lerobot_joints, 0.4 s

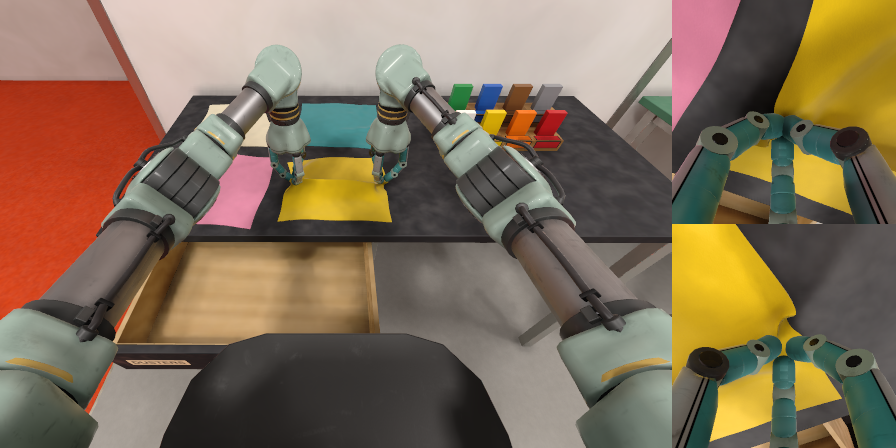R joints 77 5 -52 44 102 -132 -132, 656 -112 843, 0 0 -100, -87 -50 0, 5, tips 0 -11 147, 8 5 147, -9 5 147. L joints 77 4 -51 45 102 -134 -130, 653 102 844, 0 0 -100, 86 -50 0, 0, tips 0 5 146, 6 -3 146, -10 -7 147. Torso joints 266. Base. Head 0 49. Camera 106 0 1298, 66 0 -75, 0 -100 0
{"right_j1.pos": 77.4, "right_j2.pos": 5.3, "right_j3.pos": -51.5, "right_j4.pos": 44.3, "right_j5.pos": 101.9, "right_j6.pos": -132.3, "right_j7.pos": -131.6, "right_grip.pos": 4, "right_thumb_x.pos": 0.0, "right_thumb_y.pos": -10.9, "right_thumb_z.pos": 147.1, "right_index_x.pos": 8.5, "right_index_y.pos": 5.5, "right_index_z.pos": 146.8, "right_middle_x.pos": -9.2, "right_middle_y.pos": 5.2, "right_middle_z.pos": 146.7, "left_j1.pos": 76.9, "left_j2.pos": 4.4, "left_j3.pos": -50.7, "left_j4.pos": 45.3, "left_j5.pos": 101.9, "left_j6.pos": -133.6, "left_j7.pos": -130.0, "left_grip.pos": 0, "left_thumb_x.pos": 0.0, "left_thumb_y.pos": 5.0, "left_thumb_z.pos": 146.2, "left_index_x.pos": 6.0, "left_index_y.pos": -3.0, "left_index_z.pos": 146.3, "left_middle_x.pos": -9.8, "left_middle_y.pos": -7.0, "left_middle_z.pos": 147.0, "t1.pos": 265.8, "forward.pos": 0.0, "left.pos": 0.0, "turn_left.pos": 0.0, "pan.pos": 0.0, "tilt.pos": 48.7}

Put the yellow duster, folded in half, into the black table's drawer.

{"right_j1.pos": 77.3, "right_j2.pos": 5.1, "right_j3.pos": -51.4, "right_j4.pos": 43.4, "right_j5.pos": 100.8, "right_j6.pos": -131.3, "right_j7.pos": -133.0, "right_grip.pos": 55, "right_thumb_x.pos": 0.0, "right_thumb_y.pos": -48.2, "right_thumb_z.pos": 146.5, "right_index_x.pos": 41.1, "right_index_y.pos": 24.2, "right_index_z.pos": 146.7, "right_middle_x.pos": -41.2, "right_middle_y.pos": 23.9, "right_middle_z.pos": 146.5, "left_j1.pos": 76.9, "left_j2.pos": 4.4, "left_j3.pos": -50.7, "left_j4.pos": 45.2, "left_j5.pos": 101.9, "left_j6.pos": -133.6, "left_j7.pos": -130.0, "left_grip.pos": 22, "left_thumb_x.pos": 0.0, "left_thumb_y.pos": -19.6, "left_thumb_z.pos": 128.8, "left_index_x.pos": -23.4, "left_index_y.pos": 13.7, "left_index_z.pos": 119.9, "left_middle_x.pos": 21.9, "left_middle_y.pos": 12.5, "left_middle_z.pos": 120.4, "t1.pos": 265.8, "forward.pos": -0.2, "left.pos": 0.0, "turn_left.pos": 0.0, "pan.pos": 0.0, "tilt.pos": 48.7}
